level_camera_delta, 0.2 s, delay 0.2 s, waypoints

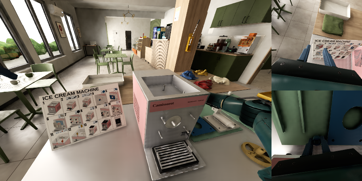R 329 504 495, 0 100 0, 44 0 -90, 26. L -471 118 303, -13 77 63, 98 0 20, 43. Base. Camera 531, 0 50 86, 100 0 0

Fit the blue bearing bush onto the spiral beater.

R500458500501499501474 L500500500
